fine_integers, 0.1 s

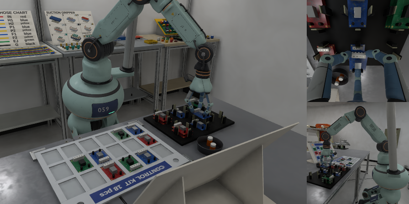R 438 257 73, 1 1 -100, 45 89 1, 49, tips 0 -26 147, 26 15 146, -35 20 146. Base. Camera 1119 -484 528, -74 54 -40, 57 82 5
43767,25685,7303,7273,30519,125,4885,0,-2587,14674,2639,1536,14645,-3539,2044,14641,0,0,0

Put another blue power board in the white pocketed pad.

43786,25540,7351,7277,30522,118,3416,0,-2407,14611,2442,1388,14567,-3236,1875,14589,-3,15,-1
